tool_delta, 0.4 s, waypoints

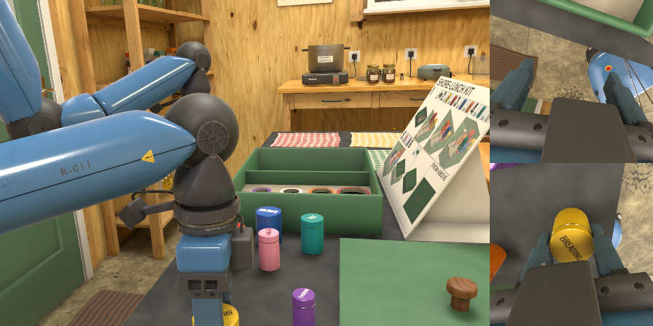R -47 300 398, 0 100 0, -9 0 -100, 51. L -108 241 870, 0 100 0, -9 0 -100, 94. Base. Camera 357, -1 27 96, 100 5 0

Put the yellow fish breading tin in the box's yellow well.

R500500444500500500494 L499500497
